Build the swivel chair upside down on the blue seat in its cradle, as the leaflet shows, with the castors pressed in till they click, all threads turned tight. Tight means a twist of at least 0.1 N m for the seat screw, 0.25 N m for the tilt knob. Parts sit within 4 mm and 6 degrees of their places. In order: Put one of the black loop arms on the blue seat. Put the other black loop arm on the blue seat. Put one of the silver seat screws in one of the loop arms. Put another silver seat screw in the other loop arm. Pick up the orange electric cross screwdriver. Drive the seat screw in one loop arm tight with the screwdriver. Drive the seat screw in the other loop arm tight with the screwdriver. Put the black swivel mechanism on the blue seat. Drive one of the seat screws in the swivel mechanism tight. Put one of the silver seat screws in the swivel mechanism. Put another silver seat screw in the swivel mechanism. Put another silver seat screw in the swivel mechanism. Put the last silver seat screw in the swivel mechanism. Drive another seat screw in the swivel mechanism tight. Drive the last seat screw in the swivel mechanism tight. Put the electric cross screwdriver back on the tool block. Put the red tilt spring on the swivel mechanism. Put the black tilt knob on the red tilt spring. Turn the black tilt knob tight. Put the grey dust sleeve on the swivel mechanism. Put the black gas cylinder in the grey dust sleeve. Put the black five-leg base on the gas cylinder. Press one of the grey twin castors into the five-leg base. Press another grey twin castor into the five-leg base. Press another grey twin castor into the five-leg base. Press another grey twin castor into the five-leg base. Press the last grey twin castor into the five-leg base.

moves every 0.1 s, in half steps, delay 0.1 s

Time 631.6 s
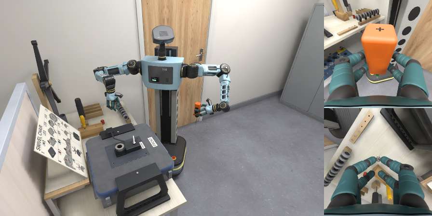C531 R409676542501600500467500406008t519489631i519513631m481507630r481485631e372634608 L570704573418540541544500590035t517527630i519476630m481474630r481526631e620632608

Li503539480m503541477r503460479
Li503539480m503541477r503460479
Li503539480m503541477r503460479
Li503539480m503541477r503460479
Li503539480m503541477r503460479
Li503539480m503541477r503460479
Li503539480m503541477r503460479
Li503539480m503541477r503460479 B505503501
R499500503 Li503539480m503541477r503460479 B515508504
Li503538480m503541477r503460479 B528515507
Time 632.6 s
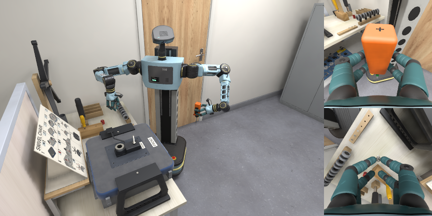C531 R409675540501600499467500406008t519489631i519513631m481507630r481485631e373634604 L570703572418540540544500590035t517527630i519476630m481474630r481526631e620632606

Li503538480m503541477r503460479 B539521510
Li503539480m503541477r503460479 B547526511
Li503539480m503541477r503460479 B552529513
Li503539480m503541477r503460479 B554530513
Li503539480m503541477r503460479 B552529513
